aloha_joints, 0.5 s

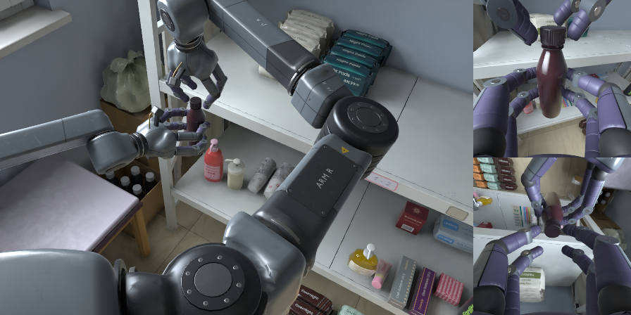R joints 85 56 -76 83 -108 91 151, 714 -339 660, 22 -16 -96, 59 81 0, 39, tips 22 -29 176, 22 29 176, -22 28 176, -22 -28 176. L joints 72 10 -93 70 -139 4 -55, 697 -325 563, 48 -84 -26, -87 -50 1, 41, tips 22 29 175, 22 -31 175, -22 -32 175, -22 29 174. Torso joints 586. Camera -98 -192 1299, 65 -21 -73, -25 -97 5
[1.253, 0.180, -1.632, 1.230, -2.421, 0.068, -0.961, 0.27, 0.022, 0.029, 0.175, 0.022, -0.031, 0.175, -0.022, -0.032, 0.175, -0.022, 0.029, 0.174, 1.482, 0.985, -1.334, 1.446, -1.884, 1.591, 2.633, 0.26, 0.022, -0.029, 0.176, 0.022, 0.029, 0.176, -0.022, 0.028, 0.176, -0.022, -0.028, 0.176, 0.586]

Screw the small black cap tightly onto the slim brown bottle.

[1.252, 0.181, -1.630, 1.232, -2.422, 0.069, -0.962, 0.17, 0.022, 0.010, 0.168, 0.022, 0.000, 0.164, -0.022, 0.001, 0.163, -0.022, -0.002, 0.162, 1.487, 1.009, -1.312, 1.452, -1.838, 1.558, 2.369, 0.26, 0.022, -0.029, 0.176, 0.022, 0.029, 0.175, -0.022, 0.028, 0.176, -0.022, -0.028, 0.176, 0.586]
